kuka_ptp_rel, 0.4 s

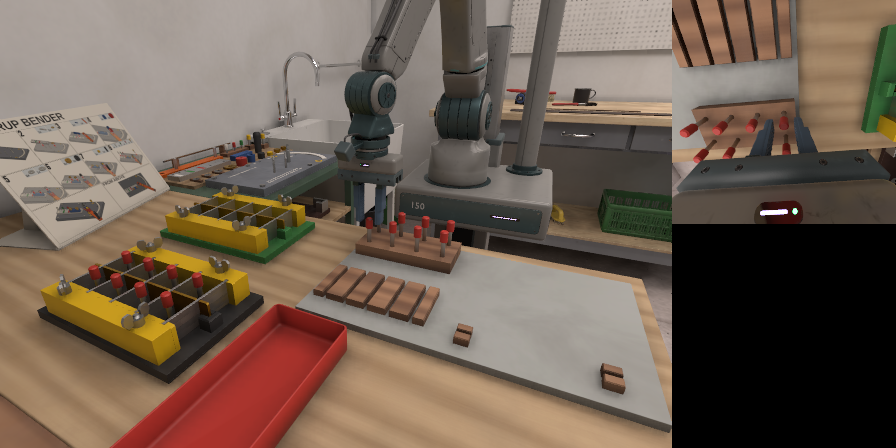R joints 1 17 -15 131 8 33 -22, 413 -95 89, 0 0 -100, -1 -100 0, 29. Torso joints 504. Base. Camera 1043 167 371, -81 -43 -40, -46 89 -3

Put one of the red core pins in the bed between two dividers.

PTP_REL {A1 0.17, A2 0.63, A3 0.23, A4 0.18, A5 0.34, A6 -0.80, A7 -0.25}
